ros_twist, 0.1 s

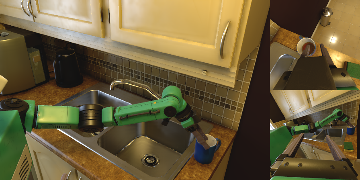R 321 -121 468, 12 99 -7, 92 -14 -38, 80. L 734 171 288, 58 -18 -79, -28 -96 1, 38. Camera 385 -467 886, 11 87 -48, 99 -13 0

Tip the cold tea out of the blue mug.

right_twist: {linear: {x: 0.000, y: 0.000, z: 0.000}, angular: {x: 0.00, y: 0.00, z: 0.00}}
right_gripper: {position: 0.080}
left_twist: {linear: {x: 0.046, y: -0.009, z: -0.104}, angular: {x: 0.04, y: -0.04, z: 0.01}}
left_gripper: {position: 0.038}
